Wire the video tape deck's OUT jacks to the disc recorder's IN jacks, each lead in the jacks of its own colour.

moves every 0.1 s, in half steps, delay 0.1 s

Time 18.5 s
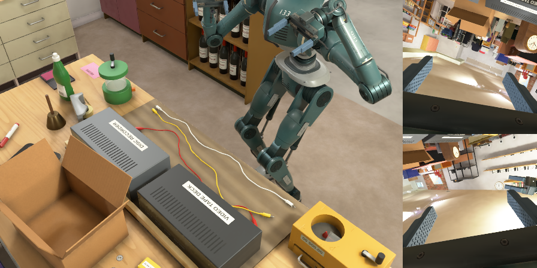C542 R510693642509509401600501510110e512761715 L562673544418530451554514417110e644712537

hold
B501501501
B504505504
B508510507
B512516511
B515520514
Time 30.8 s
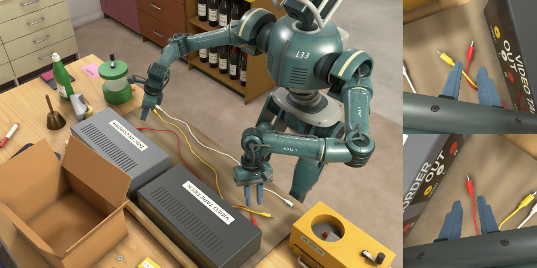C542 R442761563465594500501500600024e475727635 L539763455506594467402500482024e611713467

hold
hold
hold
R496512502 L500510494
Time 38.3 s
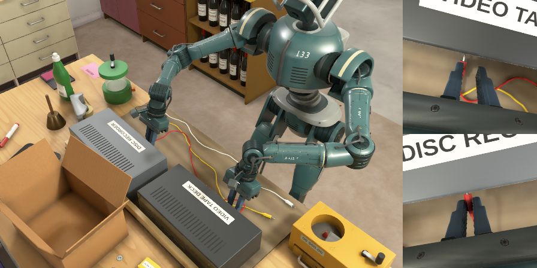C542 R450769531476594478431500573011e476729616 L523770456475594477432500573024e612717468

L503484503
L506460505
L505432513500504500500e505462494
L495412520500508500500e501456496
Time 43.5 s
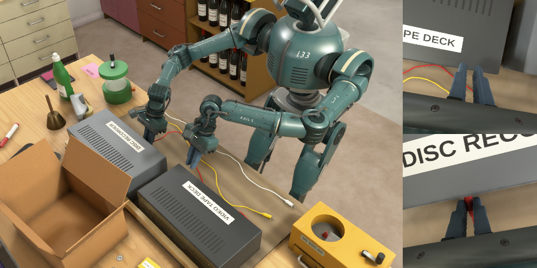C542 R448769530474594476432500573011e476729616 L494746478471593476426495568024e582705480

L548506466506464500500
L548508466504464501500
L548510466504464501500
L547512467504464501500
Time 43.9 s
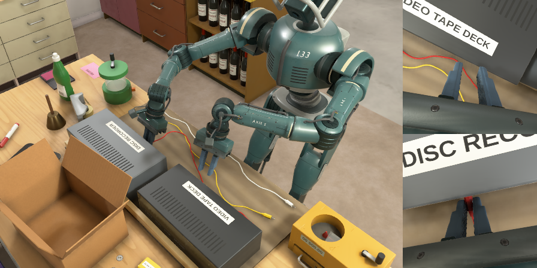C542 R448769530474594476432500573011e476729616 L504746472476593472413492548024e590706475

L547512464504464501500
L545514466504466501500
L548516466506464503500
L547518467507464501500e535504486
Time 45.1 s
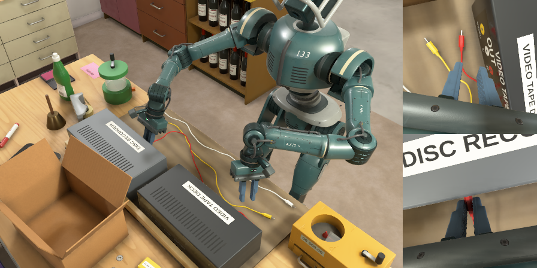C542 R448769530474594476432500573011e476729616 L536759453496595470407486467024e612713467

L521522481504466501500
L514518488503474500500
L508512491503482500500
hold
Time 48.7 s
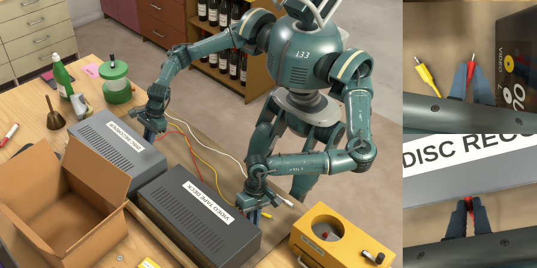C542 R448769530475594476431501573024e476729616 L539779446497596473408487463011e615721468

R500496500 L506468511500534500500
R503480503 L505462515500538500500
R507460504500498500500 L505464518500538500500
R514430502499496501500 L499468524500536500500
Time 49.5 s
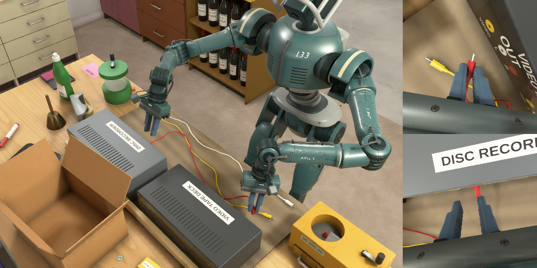C542 R455749526477594473427501568024e475721609 L538767455484596478402486513011e621715466

R558482412500486500500 L473504529500536500500
R556490407499486501500 L471510525500536500500
R554494406499486501500 L471516517501536501500
R557498406499484501500 L473514502501538501500
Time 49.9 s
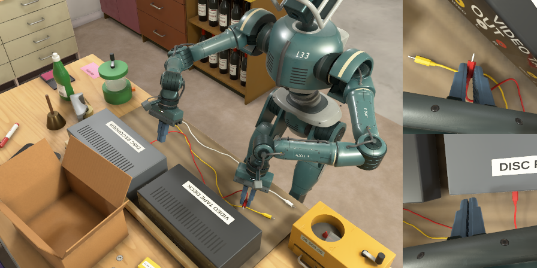C542 R469745504479593471419501559000e481717591 L531769461477596484411486543011e618717467

R557500406499484501500 L476510491500538500500
R554504406497486500500 L481506488500536500500
R552508412497486500500 L485502489499534501500
R544520429499490501500 L491500492499528501500
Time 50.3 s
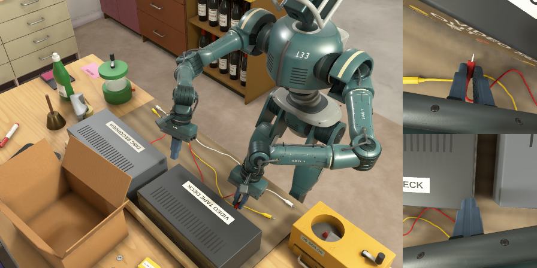C542 R479745486482593468414501550000e493713574 L527771459474596491424486563011e616718467

R532534448499494501500 L494500495500518500500
R516546474 L497500497500508500500
R507548495e506532500
R502536504
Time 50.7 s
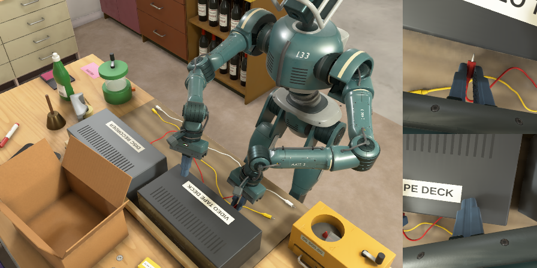C542 R485753476483593467412500547000e498715569 L526771458473596493432486572011e615718467

R502534504 L500502500500500500500
hold
hold
R502536504
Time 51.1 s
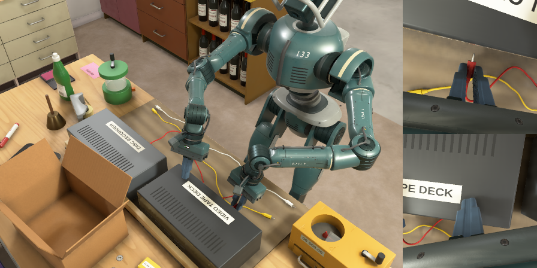C542 R485753476481592465412500547000e498716569 L526771458473596493432486572011e615718467

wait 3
L499500499
hold
L500500497
hold
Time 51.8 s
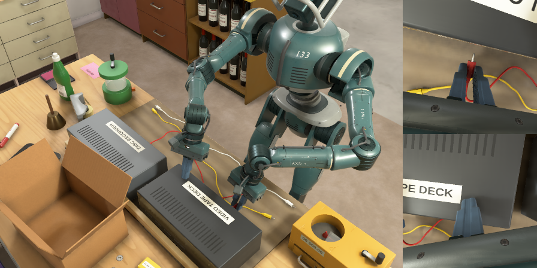C542 R485753476481592465412500547000e498716570 L526771458473596493432486572011e616718467

hold
hold
L493504496501502499500
L488504492
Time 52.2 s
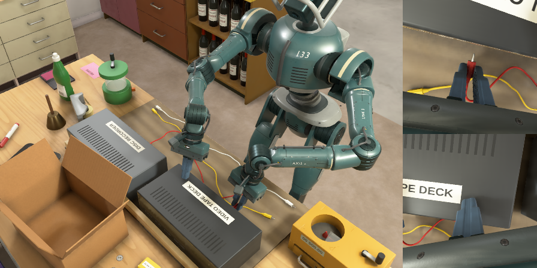C542 R485753476481592465412500547000e498716570 L526771458473596493432486572011e615718467

L488502489
L488502489
L490504490
L490504490499500501500
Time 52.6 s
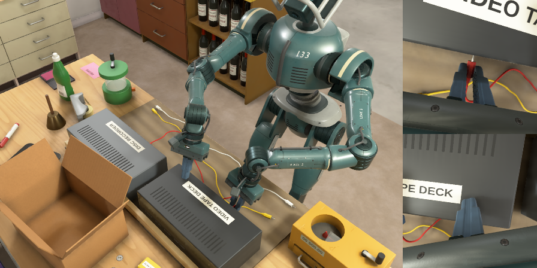C542 R485753476481592465412500547000e498716570 L524771456473596494432486572011e613718468

L491504492
L493502493
L493502493
L491504492499500501500
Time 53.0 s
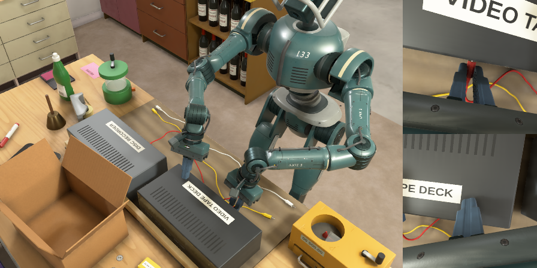C542 R485753476481592464412500547000e498716570 L523771455473596493433486573011e612718468

hold
hold
hold
L488504492499500501500
L484506488497500503500
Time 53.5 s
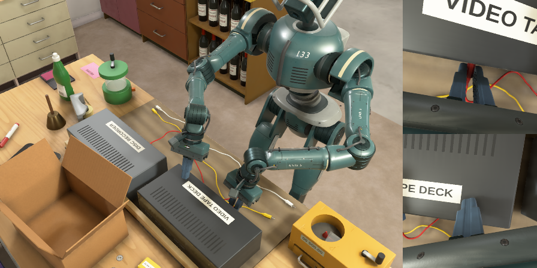C542 R485753476481592464412500547000e498716570 L523771455473596493432486573011e611718468

L484506485
R502536504507498495500 L482506484e492492500
L481506482e493494502
R502536504 L483506487496500504500
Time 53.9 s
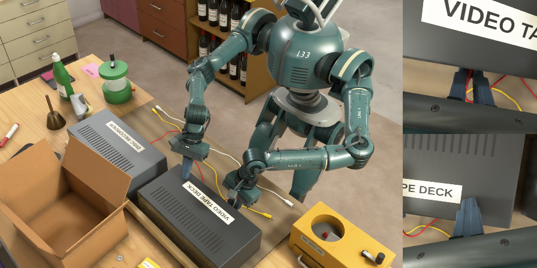C542 R485753476481592464411500546000e498716569 L522771454473596492433487573011e610717468

hold
hold
L484506488499498504500
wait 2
R503518503503500497500 L490504490500500503500
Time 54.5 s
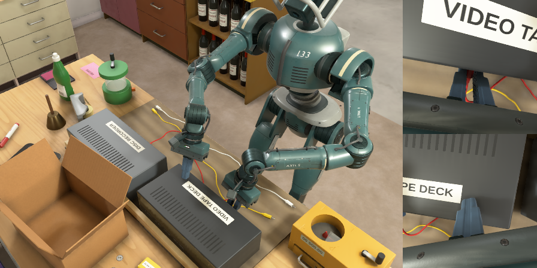C542 R486753477481591464411500546000e498716569 L521771454473596492432487572011e610717468

R501504501501500499500 L496502496503502500500
R501500501501498499500 L497502497501502499500
R501500501501498499524 L499502499501500499513
L497502500500500500500
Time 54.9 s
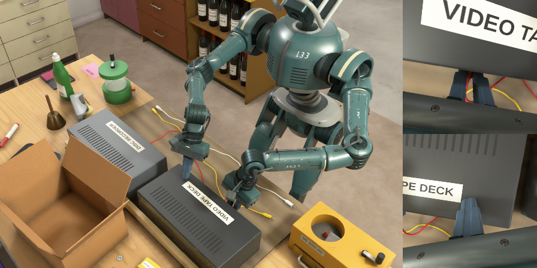C542 R486753477482592464411500545003e497716570 L521771454474596494433486573011e610717468

L496504499496498502500
hold
R500496500500502500500 L501500499
R503484503500510500500 L503496500500492500500
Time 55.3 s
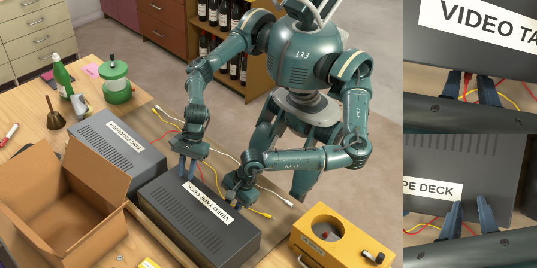C542 R486752477482592465411500546024e497716570 L521771453473596492432487572024e610717468

R503472508500520500500 L504492501501482499500
R497464533499528499500 L506486503500474497500
R488466557500536497500 L506482503497468497500
R480478574501538499500 L507480504498464496500
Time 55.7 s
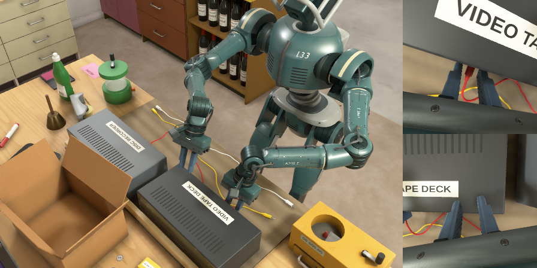C542 R485745484476592468422501563024e493714574 L522768454477596487420489559024e610716468

R476490579501538499500e462516547 L510480504498464496500
R475498580501540499500e466522548 L509480503498464496500
R475500580500540497500 L510482504500466497500
R473502579500538497500 L513482504500466497500
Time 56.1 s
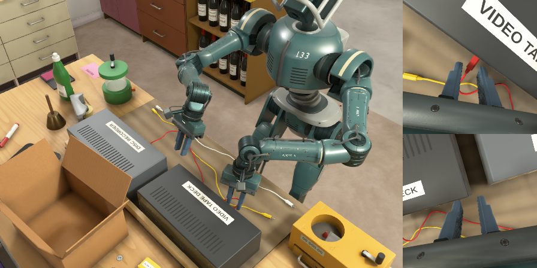C542 R480744501469592476444502583024e485718584 L524764455484597480407491535024e608713468

R473504579501538499497e468494552 L514482502498464496500
R473504579501538499500e467476554 L516486504498466496500
R473504579503538497500e468470558 L519490504498466496500
R473506579503538497500e473470559 L521492503500464497500e499488499
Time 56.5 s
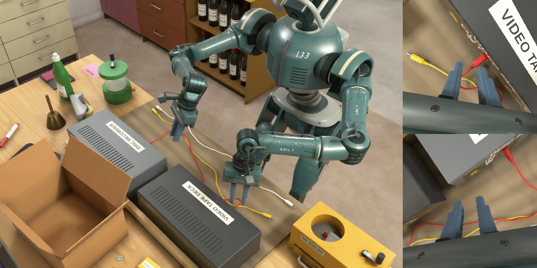C542 R474745519465593487470503595021e478714597 L528760455492597476401494509024e607712468

R473506579500538497500e475468559 L521492503500464497500
R473506579500538497500e478464562 L523494502497466497500
R473508579501538499500e482464560 L523498502498466496500
R473510579501538499500e487476559 L523500502498464496500
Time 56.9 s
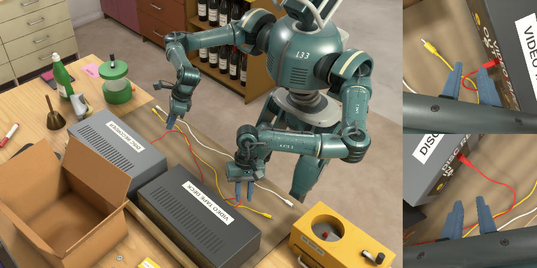C542 R468746536464593497499503600021e473707610 L533759456501597474402496482024e607710468

R475510577500538497500e491492554 L521498503500464497500
R473514579500538497500e492496555 L524502503500466497500
R473516576501538499500e495490555 L523502502498466496500
R473518576501538499500e496494554 L523504502498466496500
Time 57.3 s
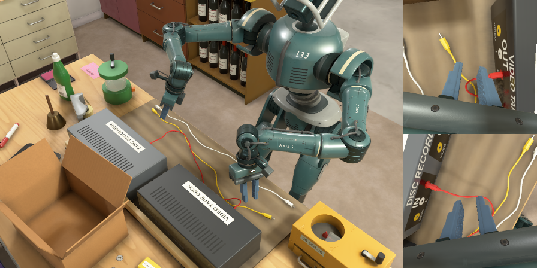C542 R462749553466594508528502596021e472705623 L538759457510596475410498456024e607710468

R476522576501538499500e499504554 L521506503498466496500
R476528576501538499500 L523510502498464496500
R474528572500538497500 L520510502500464497500e500502500
R476528570500538497500 L517512502500466497500e500492500
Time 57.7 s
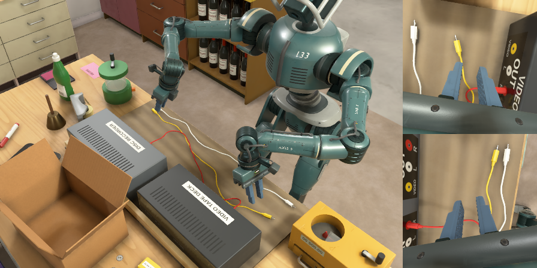C542 R456756572473594518558501581021e472707636 L543761457520596479428500431024e607711468

R478528564501538499500 L516510501498466496500e497490500
R482524552501538499500 L513510501498464496500
R487520540501536499500 L510508501500466497500
R491512527501528499500 L507504501499474499500
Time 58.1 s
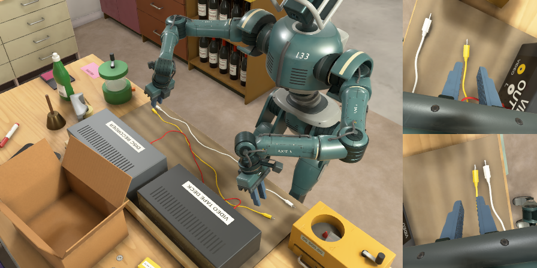C542 R453760582479595525577500564021e473709643 L545763457527595483446501416024e606711468

R494508519501518499500 L504504501499484499500
R497504509500508500500
L500502500500498500500
R500500500500500500500
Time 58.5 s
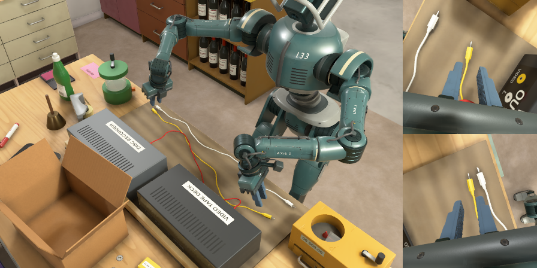C542 R452761584482595527582500558021e474710644 L546763458529595485452500412024e605711469

hold
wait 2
L501498501
L503498503
hold
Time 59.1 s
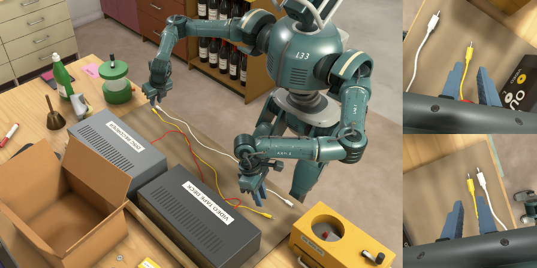C542 R452761584482595527582499557021e474710644 L546763458529595485452500412024e605711468

hold
hold
R499512501 L504512498
R496526507 L507526495
R492538512 L511540494500498500500
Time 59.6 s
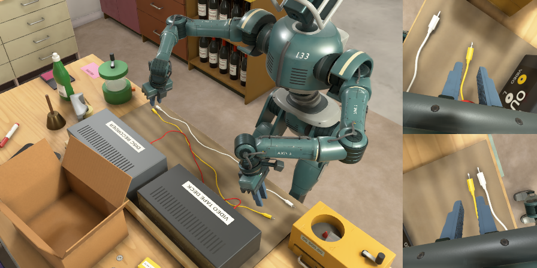C542 R451764585482595527582499558021e474711644 L547766458529595485452500412024e606713468

R492546512499500501500 L514546494
R493548513 L514548494
R492542512e503506508 L511542494501500501500
R493534510e502500504 L508536494
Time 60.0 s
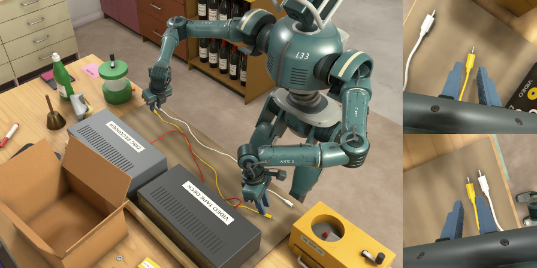C542 R450774588481595526582500557021e474713646 L550776456529595485453501412024e609717468

R495526509e501506501 L507528495
R496518504e502506504 L507520498
R499512501 L503510497
L501506499
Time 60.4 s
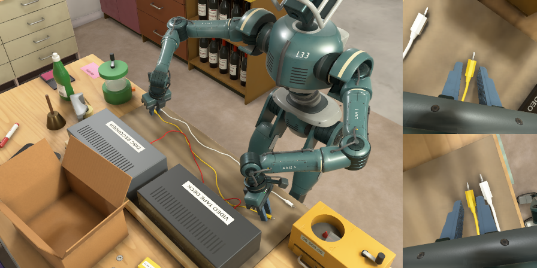C542 R449778589481595526582500557021e475714647 L551779456528595485453500412024e610718468

R500502500
R500502500500500500479 L501506499500500500476
hold
hold
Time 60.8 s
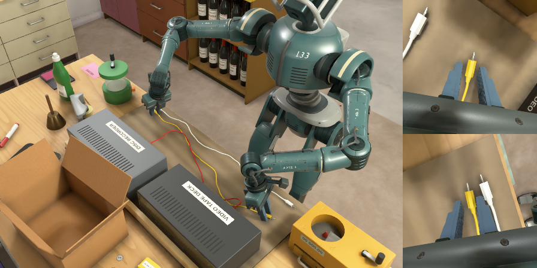C542 R449778589481595526582500557013e475714647 L551780456528595485453500412017e610718468

hold
hold
hold
R500492497500492500500 L501502499500508500500
R501478496500482500500 L501496499500520500500
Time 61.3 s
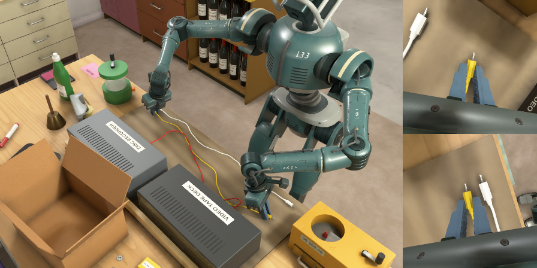C542 R449778589481595526581500558011e475714647 L551780456528595485452500412011e610718468

R504460490500474500500 L500486500499530499500
R508450486500470500500 L496476502500536500500
R513452471500468500500 L494472503500538500500
R518460454501466499500 L496470502500538500500
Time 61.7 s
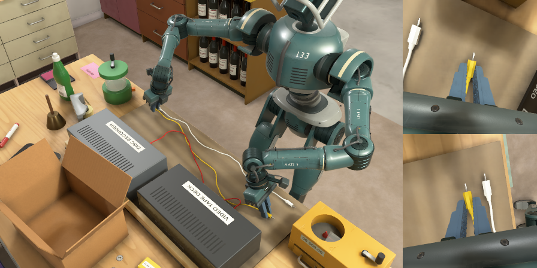C542 R451768585475595520566501576011e475711648 L550775456523595478430500428011e613716467

R523470443501464499500 L496470502500538500500
R525480438500466500500 L499470501500536500500e515480495
R525486438500466500500 L500470500500536500500e518476495
R526488437500466500500 L500470500500538500500
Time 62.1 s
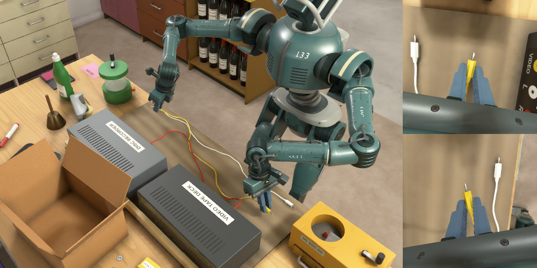C542 R456763572471595514543500590011e473709639 L550768456515595472413500451011e616712466

R524492435500466500500 L506474497501538499500
R524494435497466500500 L508476491500538500500
R524494435497466500500 L504488484500538500500
R524494435500466500500 L499498480500538500500
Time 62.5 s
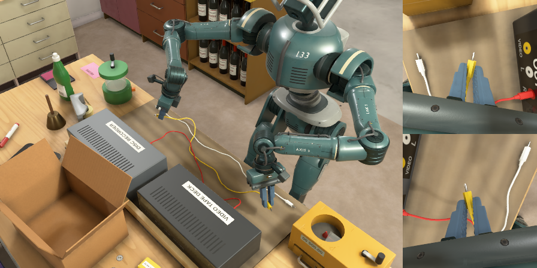C542 R461761560468595506521500598011e472709630 L551764455508595469403500475011e622709465

R523498434500466500500 L493510478500538500500
R523502434500466500500 L486518479500538500500
R523506437500466500500 L484520482500538500500
R523508437500466500500 L484518482501538501500
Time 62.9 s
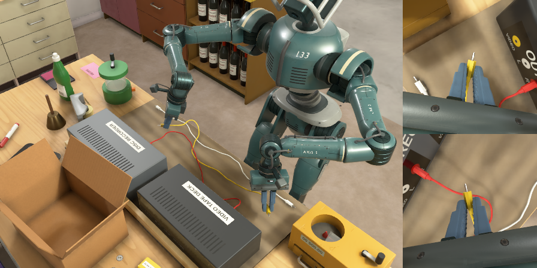C542 R466761545468595498495500600011e472709619 L549766450499595469400501504011e625711465

R522514438500466500500 L484516482501538501500e508498500
R520518437499466499500 L481514482499538501500
R515522440499466499500 L481510482499538501500
R509522443499466501500 L482508484500538500500
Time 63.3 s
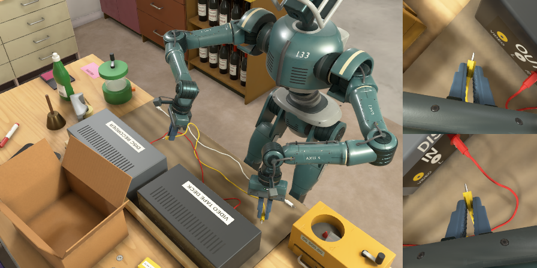C542 R471764531470595490469500595011e474711610 L545770446490595470406500533011e626711465

R500518450499466501500 L482506484500538500500
R491514459500466500500 L485504486500538500500
R485510469500466500500 L487502491500538500500
R482506478500468500500 L491502492500536500500
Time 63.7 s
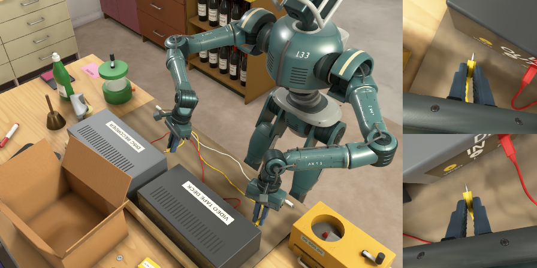C542 R470768521473595482445500584011e475712605 L542771443482595475419500559011e626712466

R485502486500474500500 L494500495499528501500
R491500492500482500500 L497500497500520500500
L499500499500510500500
hold
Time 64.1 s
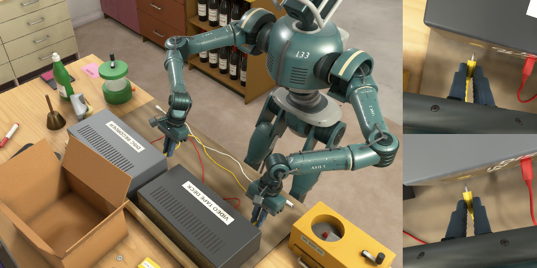C542 R467769518476595478432500573011e475713605 L541771442477595479432500573011e627712466

R500500500
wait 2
R499502499 L497500497
R497504500499498499500 L494498495500502500500
R497504500
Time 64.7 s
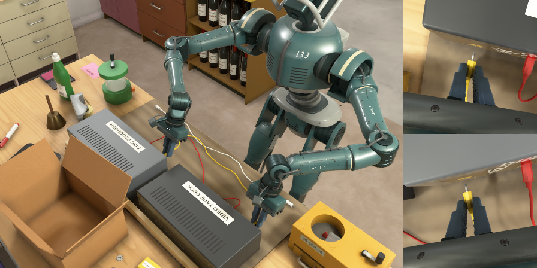C542 R467769518476595478432500573011e475713605 L540771441477595479432500574011e626712466

hold
R497500497 L497500497
R493500493 L493500493
R491500492 L491500492
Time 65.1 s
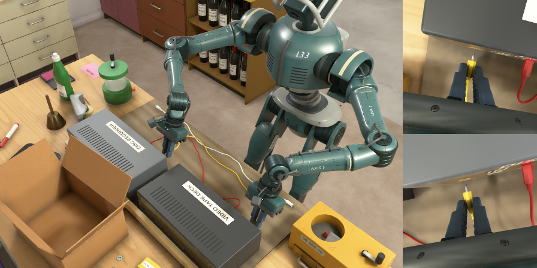C542 R466769518477595477431501573011e475713605 L539771440477595479433500574011e625712466

R493500493 L493500493
R494500495 L494500495499500501500
R493502493 L493502493
R493502493499500501500
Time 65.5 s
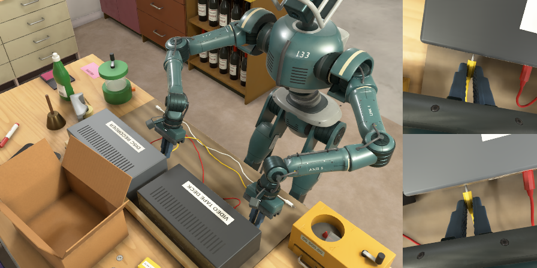C542 R465769517477595477431501573011e476713604 L538771439477595479433500574011e624712466

L494502495
hold
hold
R491504492499500501500 L496502496
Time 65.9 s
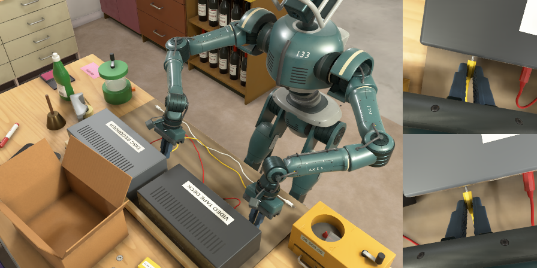C542 R465769516477595477431501573011e476713604 L538771439477595479433500574011e624712466

R487504488 L497502497
R487504488497500503500
R485506486
R484506485497500503500
